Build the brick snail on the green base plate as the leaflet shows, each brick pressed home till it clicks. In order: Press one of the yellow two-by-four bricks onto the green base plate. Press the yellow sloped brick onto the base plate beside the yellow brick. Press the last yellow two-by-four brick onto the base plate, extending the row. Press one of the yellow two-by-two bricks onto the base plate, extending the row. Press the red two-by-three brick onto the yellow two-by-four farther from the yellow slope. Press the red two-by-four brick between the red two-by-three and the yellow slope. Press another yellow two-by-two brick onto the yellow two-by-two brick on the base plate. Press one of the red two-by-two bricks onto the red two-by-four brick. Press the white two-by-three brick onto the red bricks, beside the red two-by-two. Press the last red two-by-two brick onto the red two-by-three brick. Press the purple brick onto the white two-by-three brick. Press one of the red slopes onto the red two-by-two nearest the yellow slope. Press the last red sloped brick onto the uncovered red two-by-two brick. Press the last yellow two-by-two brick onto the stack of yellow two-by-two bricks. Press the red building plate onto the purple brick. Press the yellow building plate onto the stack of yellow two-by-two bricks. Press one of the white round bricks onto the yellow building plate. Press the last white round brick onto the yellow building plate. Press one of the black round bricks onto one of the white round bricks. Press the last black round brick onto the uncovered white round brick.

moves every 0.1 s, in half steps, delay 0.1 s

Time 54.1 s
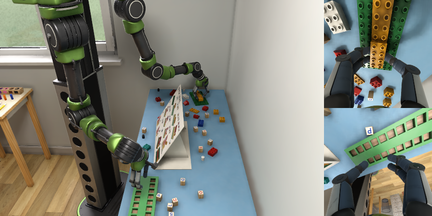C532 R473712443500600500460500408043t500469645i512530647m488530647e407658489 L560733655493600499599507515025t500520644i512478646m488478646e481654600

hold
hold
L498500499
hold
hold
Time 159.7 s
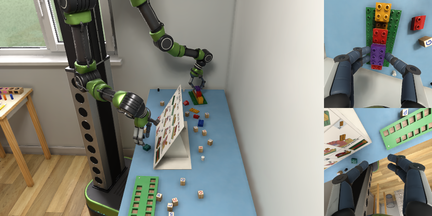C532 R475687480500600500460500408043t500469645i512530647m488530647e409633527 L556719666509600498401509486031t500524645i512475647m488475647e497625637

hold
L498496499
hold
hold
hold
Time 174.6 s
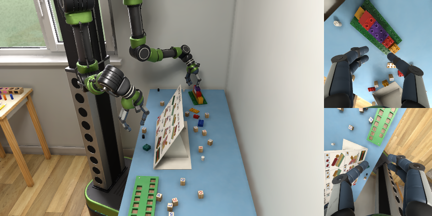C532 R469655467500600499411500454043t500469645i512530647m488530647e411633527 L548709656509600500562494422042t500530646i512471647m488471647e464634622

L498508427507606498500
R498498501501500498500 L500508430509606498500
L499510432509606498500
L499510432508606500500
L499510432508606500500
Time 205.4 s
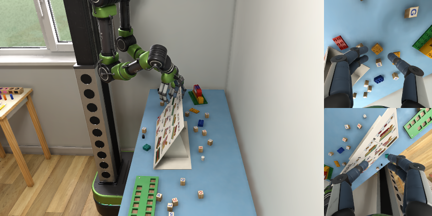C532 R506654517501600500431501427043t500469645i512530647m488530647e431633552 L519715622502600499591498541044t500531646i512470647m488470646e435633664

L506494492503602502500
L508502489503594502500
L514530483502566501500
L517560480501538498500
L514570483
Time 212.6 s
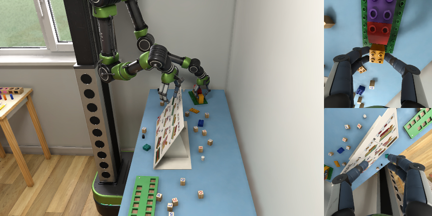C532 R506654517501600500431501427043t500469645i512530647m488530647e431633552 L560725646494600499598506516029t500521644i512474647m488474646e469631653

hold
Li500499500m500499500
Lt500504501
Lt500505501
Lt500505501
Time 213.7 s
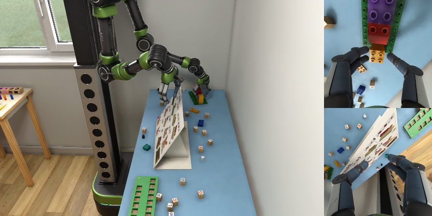C532 R506654517501600500431501427043t500469645i512530647m488530647e431633552 L560725646494600499599506516041t500529646i512472647m488472646e469631653

hold
L497488500
L497474500
L497458500
L497450500
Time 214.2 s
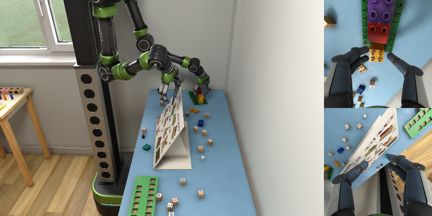C532 R506654517501600500431501427043t500469645i512530647m488530647e431633552 L560723646494600499599506516041t500529646i512472647m488472646e467631654

L497452500
L497462500
L500474500
hold
hold
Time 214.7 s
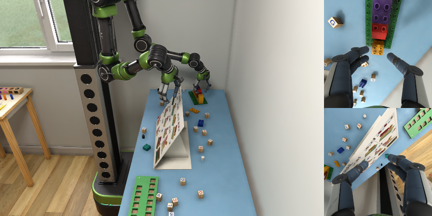C532 R506654517501600500431501427043t500469645i512530647m488530647e431633552 L560715646494600499599506516041t500529646i512472647m488472646e464632654

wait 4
L497500500
hold
hold
L497498500t500502501i500497501m500498501
Lt500513503i500487503m500487503
L497498500t500527503i500471503m500471503
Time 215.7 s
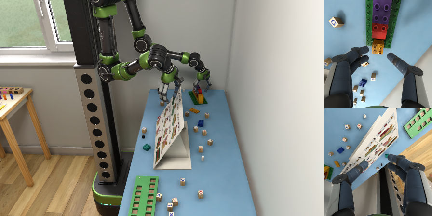C532 R506654517501600500431501427043t500469645i512530647m488530647e431633552 L560715646494600499599506516043t500531646i512471647m488471647e464632654

Lt500536501i500461500m500465501
Lt500533498i500470498m500467498
Lt500522496i500479496m500478496
Lm500489497
hold
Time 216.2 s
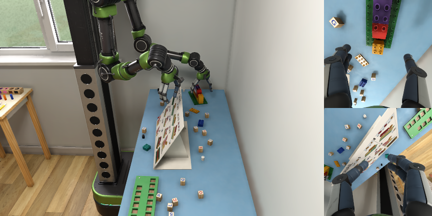C532 R506654517501600500431501427043t500469645i512530647m488530647e431633552 L560715646494600499599506516126t500574646i512428647m488428647e464632654

hold
L491494496501490498500t500492500i500508500m500508500
L480490491501478498500t500488500i500512500m500512500
L464484482503456500500t500488500i500511500m500512500
L454478475503438500500t500489499i500510499m500511499
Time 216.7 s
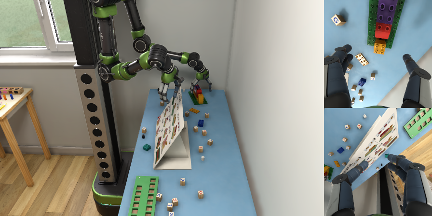C532 R506654517501600500431501427043t500469645i512530647m488530647e431633552 L559714645495600499597505523113t500566646i512436647m488436647e463632654

L446478469504420498500t500489500i500511500m500511500
L440480468504408498500t500489500i500511500m500512500
L442484467503402495500t500488500i500512500m500511500
L442488467502398494500t500495500i500503500m500504500
L445494471501398491500t500483499i500512500m500512500
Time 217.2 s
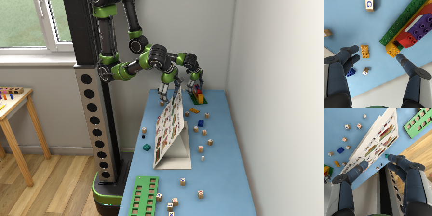C532 R506654517501600500431501427043t500469645i512530647m488530647e431633552 L548710639496600499570504571081t500549646i512451647m488452647e458633653

L446496472500396490500t500497500i500502500m500502500
L448500473497398491500t500484498i500513499m500513499
L448502473495398489500t500505500i500499500m500498500
L449506475491398489500m500497500
L449506475488398489500
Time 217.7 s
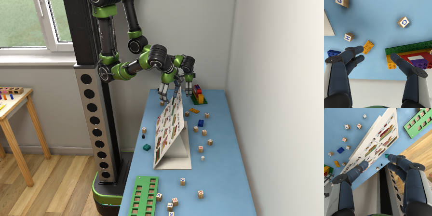C532 R506654517501600500431501427043t500469645i512530647m488530647e431633552 L536711632506600497500503600067t500542645i512458647m488458647e457633651

L451508476487398491500
L451508476483398493500
L453510477483398496500
L453512477481400499500
L453512477482400502500
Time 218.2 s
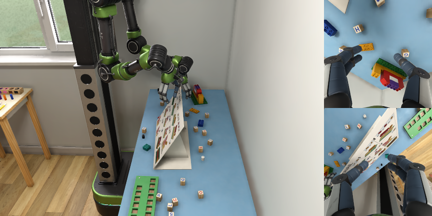C532 R506654517501600500431501427043t500469645i512530647m488530647e431633552 L527713627515599494436515576073t500546645i512456647m488455647e454633653

L453512477481400506500
L453512477481398506500
L451512476482398509500
L449514475484398513500
L449514475485400514500
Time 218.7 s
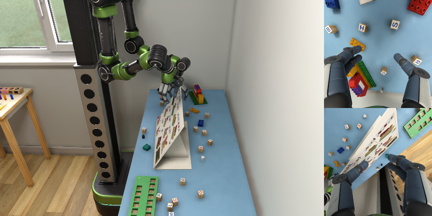C532 R506654517501600500431501427043t500469645i512530647m488530647e431633552 L519715623516598492404518522073t500546645i512456647m488455647e451634654

L448514473487400518500
L446514472491400520500
L444514468497398522500
L442516467500400522500
L441516466503406519500
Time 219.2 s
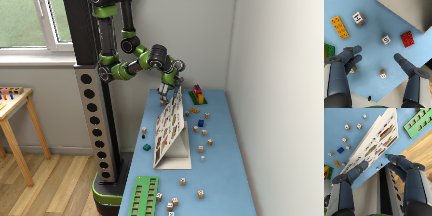C532 R506654517501600500431501427043t500469645i512530647m488530647e431633552 L508718616508600496414505449073t500546645i512456647m488455647e443634658

L440516468503414517500
L448514473502432511500
L456510479501448506500
L472506488500470503500
hold
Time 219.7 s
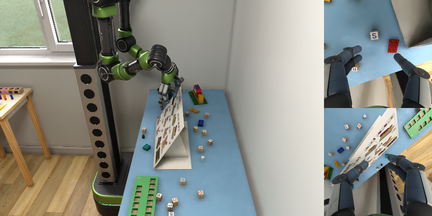C532 R506654517501600500431501427043t500469645i512530647m488530647e431633552 L498721611501600500445501416073t500546645i512456647m488455647e436633661

hold
hold
hold
L498514499
L498530499
L498540499
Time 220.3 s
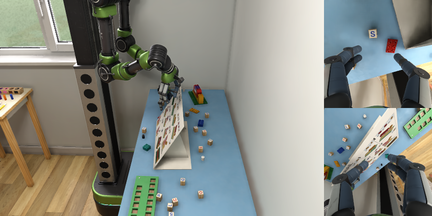C532 R506654517501600500431501427043t500469645i512530647m488530647e431633552 L498722611500600500447500415073t500546645i512456647m488455647e436633661

L497544500500498500500
L500542500
L500538500
L499532502
L497528500
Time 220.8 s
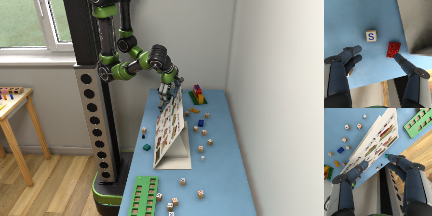C532 R506654517501600500431501427043t500469645i512530647m488530647e431633552 L498731610500600500448500415073t500546645i512456647m488455647e440634660

L497524500
L499520502
L499514504
L500508510
L500508517
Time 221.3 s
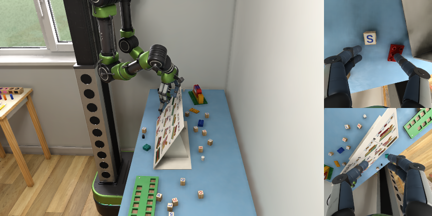C532 R506654517501600500431501427043t500469645i512530647m488530647e431633552 L498734611500600500448500415074t500547645i512456647m488455647e441634659

L500508522
L500508524t500498501
L499506526t500497501
L501506527t500496501
L501506527t500495501
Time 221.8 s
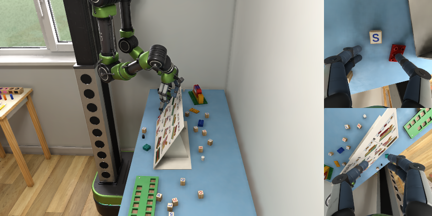C532 R506654517501600500431501427043t500469645i512530647m488530647e431633552 L499735614500600498448498415077t500549645i512456647m488455647e440634659

L501506527t500494501
L501506527
L501506527t500494501
L501508527
L501508527t500494500
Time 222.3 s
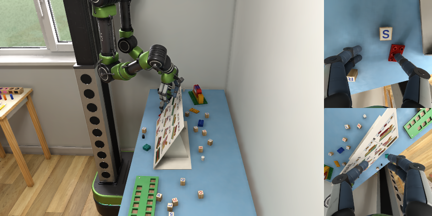C532 R506654517501600500431501427043t500469645i512530647m488530647e431633552 L499734619500600498448498415075t500547646i512456647m488455647e439634659

L501508527
L501508527
L502508526
L501506523
L499506519t500497501
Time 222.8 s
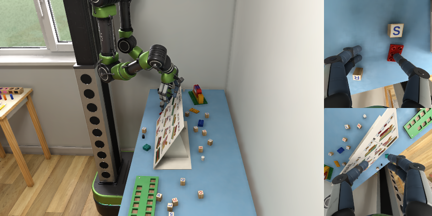C532 R506654517501600500431501427043t500469645i512530647m488530647e431633552 L500734623500600498448498415072t500545645i512456647m488455647e439634658

L500502514
L499494509t500495496i500504495m500504495
L498474506t500488484i500512485m500512485
L497454500i500512485m500512485
L492454490t500491488i500510489m500511489
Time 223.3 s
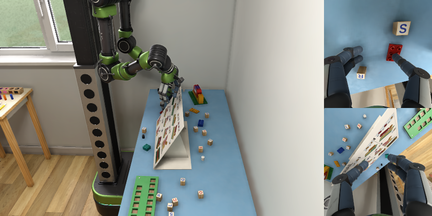C532 R506654517501600500431501427043t500469645i512530647m488530647e431633552 L500734625500600499448499415061t500539641i512461642m488461642e438634658

L487466476t500499500i500500499m500501500
L480482462503500500500t500491497i500506498m500506498
L478490451504500498500t500497499i500502499m500502499
L480496452t500499498
L483498461t500498499i500503499m500503499
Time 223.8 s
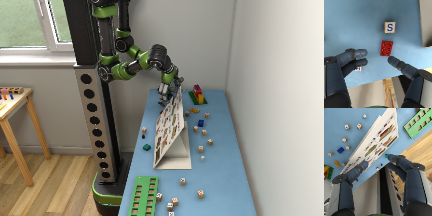C532 R506654517501600500431501427043t500469645i512530647m488530647e431633552 L498727620501600501448501415038t500527630i512472631m488472631e434633661

L488500475t500501500i500501500m500501500
Lt500499500
Lt500501500
hold
hold
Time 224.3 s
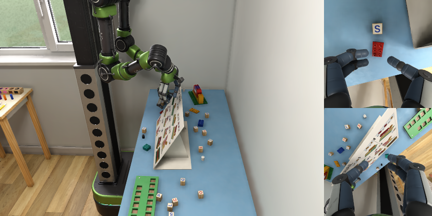C532 R506654517501600500431501427043t500469645i512530647m488530647e431633552 L496727615501600502448502415038t500528629i512473631m488473631e434633662

L502510501
L502522501501502498500
L503536502
L502542504
L502544504
L502542501
